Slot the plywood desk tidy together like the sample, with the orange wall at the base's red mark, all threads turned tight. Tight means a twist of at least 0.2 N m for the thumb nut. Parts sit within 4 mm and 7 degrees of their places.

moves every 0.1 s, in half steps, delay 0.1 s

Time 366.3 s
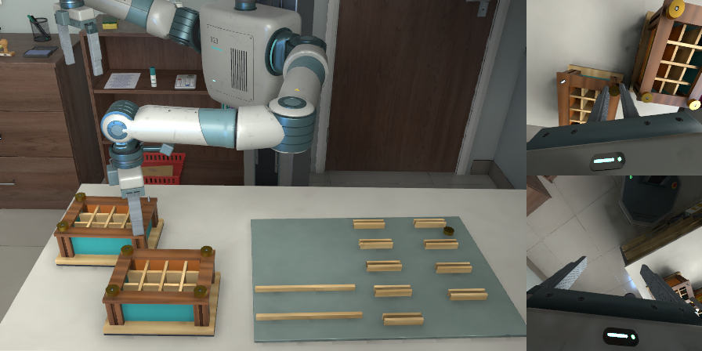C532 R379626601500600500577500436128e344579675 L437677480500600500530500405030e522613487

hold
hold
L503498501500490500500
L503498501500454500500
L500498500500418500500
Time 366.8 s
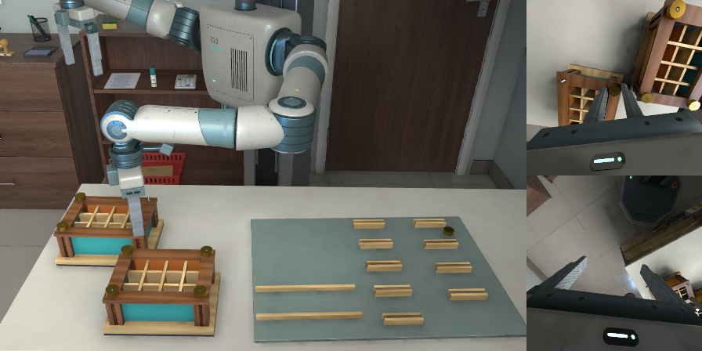C532 R379626601500600500577500436128e344579675 L437677480500600500534500406033e522613487

L500498500500396500500
L500498500500388500500
L501498502500386500500
L501498502500398500500
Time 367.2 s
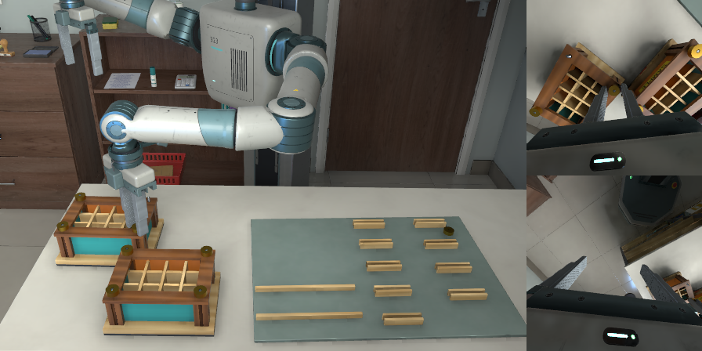C532 R379626601500600500577500436128e344579675 L437677479500600500583500444033e522613487

L503498501500434500500
hold
L503498501500492500500
L501498502500498500467
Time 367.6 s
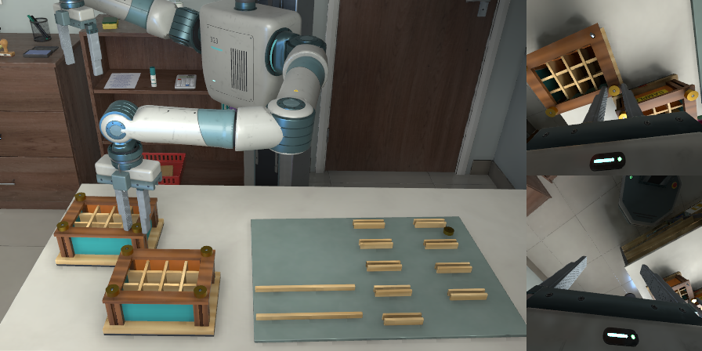C532 R379626601500600500577500436128e344579675 L437677479500600500598500478033e521614487

hold
hold
hold
L503498501500514500500
L503498501500554500500
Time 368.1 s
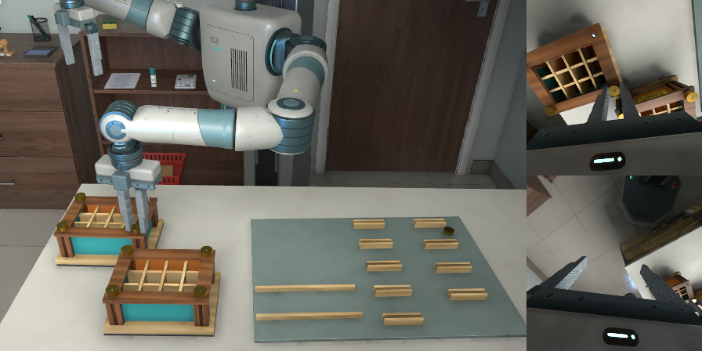C532 R379626601500600500577500436128e344579675 L437677479500600500598500479024e521614487

L503498501500582500500
L503498501498570501500
hold
hold
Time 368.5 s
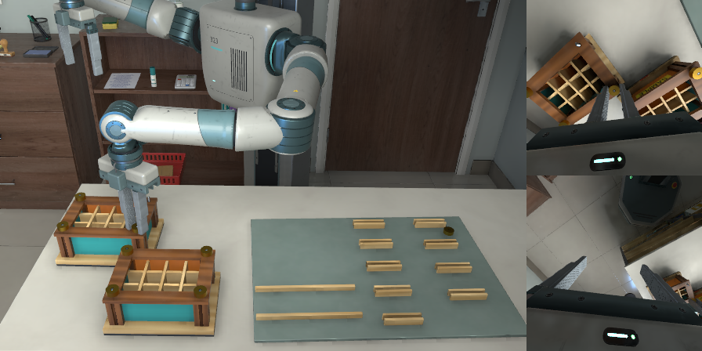C532 R379626601500600500577500436128e344579675 L437677479500600500583500444025e522614487

hold
hold
L503498501500528500500
L503498501500548500500e493496500
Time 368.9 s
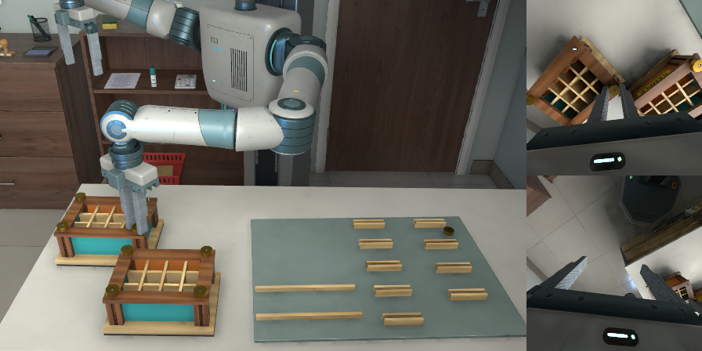C532 R379626601500600500577500436128e344579675 L437677479500600500581500442025e522614487

L503498501500546500500
hold
hold
hold
